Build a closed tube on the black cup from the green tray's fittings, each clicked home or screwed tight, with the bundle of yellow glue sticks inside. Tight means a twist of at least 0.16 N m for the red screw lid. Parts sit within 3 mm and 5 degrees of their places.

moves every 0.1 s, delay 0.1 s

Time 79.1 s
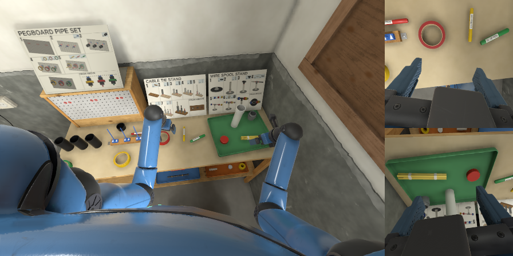C557 R586678352490593535404500471094e563647261 L459678367504596526599501484094e449649277

hold
R500499498501498499500 L499498498501500500500
R501498497501494496500 L497494496503499500500
R501495493503487492500 L494488492507497500500
R501492488504479488500 L490482487511496499500
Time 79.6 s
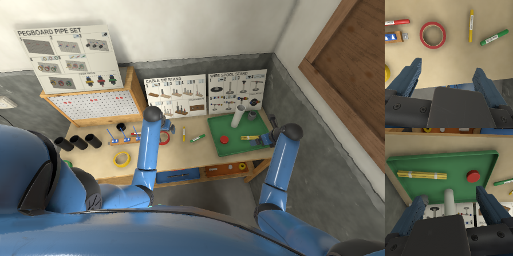C557 R586677350492593537408507461094e562647258 L458675365503595531599501486094e449650273

R502490484505471482500 L487475481514495499500
R503488480506464477500 L484469477518494498500
R503486479506461475500 L484470478518494498500
R503485479504460473500 L486473481516495498500
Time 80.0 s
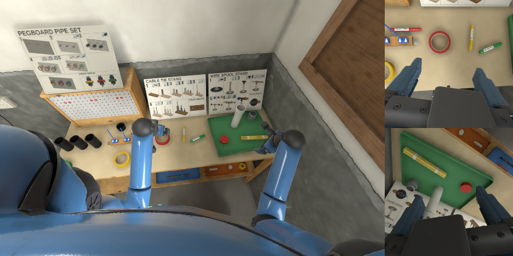C557 R588672342502590543447537424094e558650249 L452663356502584554600501495094e447651254

R503486479503460472500 L490480487511496499500
R503487480501460471500 L493488493507498499500
R503487480500461470500 L497494497504499500500
R503486480499461469500
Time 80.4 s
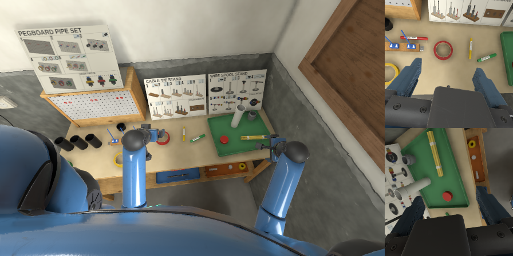C557 R589665333513586550520547414094e553651238 L448657352501577564600500499094e447649244

R503486479497463469500
R503486479496464469500
R503488481496468471500
R503490484496474475500
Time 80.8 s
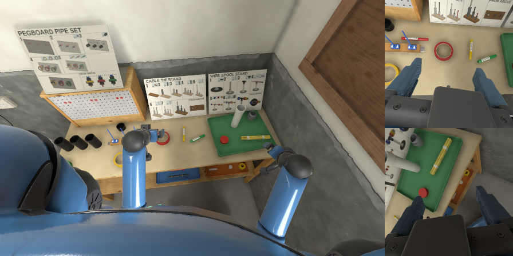C557 R590659324523580556578520440094e548650227 L448657352500577564600500499094e447649244

R502492489497481481500
R501495494498488488500
R501498497498494494500
hold
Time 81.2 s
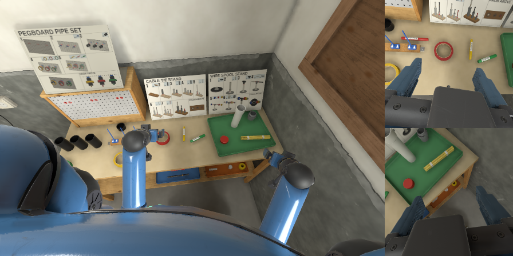C557 R591657320527577558591500458094e546649222 L448657352500577564600500499094e447649244

hold
hold
B500504498
B502514493
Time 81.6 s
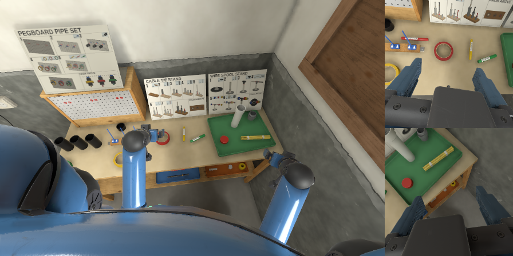C557 R591657320527577558591500458094e545649222 L448657352500577564600501499094e446649244

R498499500 B504526487
L495502502500500499500 B505537482
B506545478
B506549476
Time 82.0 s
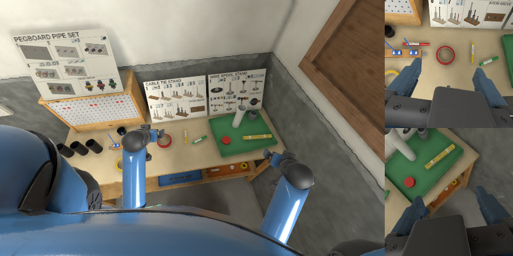C557 R591657320527577558591500458094e545649222 L448657352500576564600500499094e446649244

B506548477
B506544478
L504498499 B505536482
B503526487
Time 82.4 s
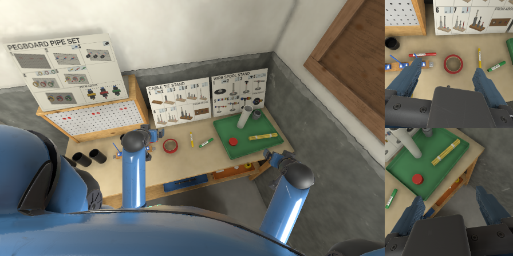C557 R592656320527577558591500458094e548649222 L449657352501577564600500499094e449649244

B502513493
hold
hold
hold
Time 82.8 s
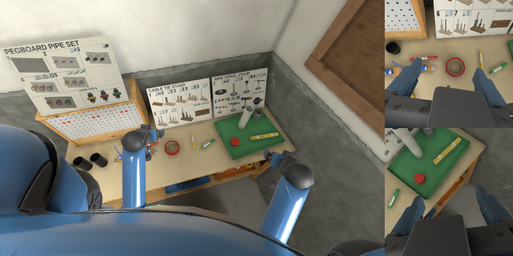C557 R591657320527577558591500458094e546649222 L448657352501577564600500499094e447649244

hold
hold
hold
hold
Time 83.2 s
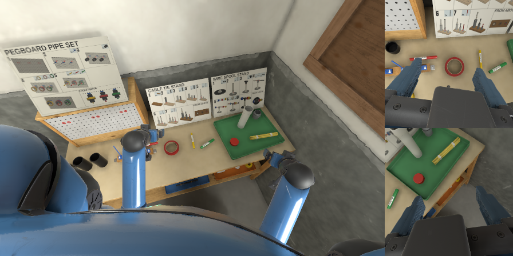C557 R591657320527577558591500458094e546649222 L449657352501577564600500499094e447649244

hold
hold
L497502501499499500500
L489507503
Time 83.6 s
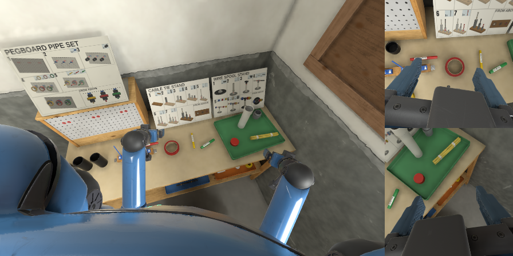C557 R591657320527577558591500458094e546649222 L447657353500577564600500499094e447650245

L478514507497498499500
L468520511495497499500
L459526514493495499500
L453531516492494499500
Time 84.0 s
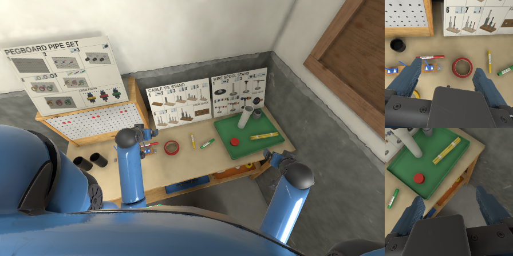C557 R591657320527577558591500458094e546649222 L434666357499581558600498504094e449650251

L451532516492494499500
L450532516492494499500
L450532516492494499500
L450532516492493500500
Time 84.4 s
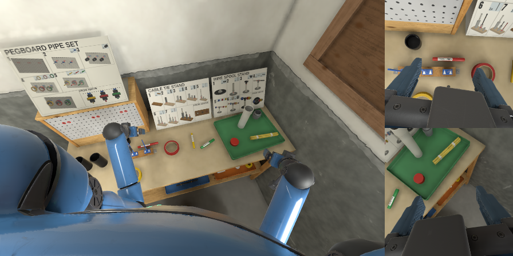C557 R591657320527577558591500458094e546649222 L412681364496588548599497513094e445651266

L449532516492493501500
L451532516493493501500
L457532515494494500500
L465533513495495500500
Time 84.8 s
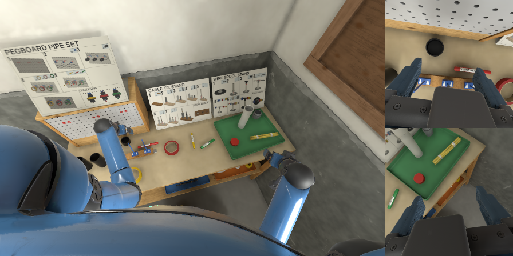C557 R591657320527577558591500458094e546649222 L391695371493593537597498523094e435648280

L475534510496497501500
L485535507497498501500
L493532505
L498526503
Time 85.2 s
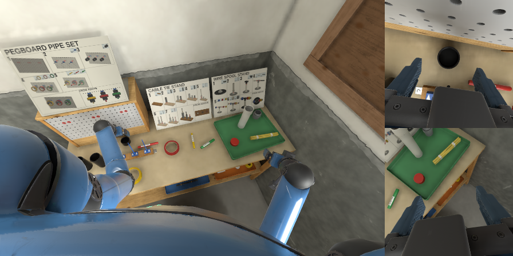C557 R591657320527577558591500458094e546649222 L383711375491594533596500527094e430644288

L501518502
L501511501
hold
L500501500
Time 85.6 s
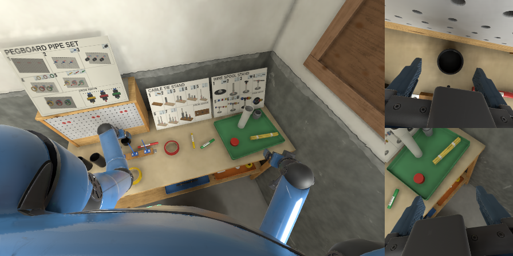C557 R591657320527577558591500458094e546649222 L383716375491594533596500527094e429644290

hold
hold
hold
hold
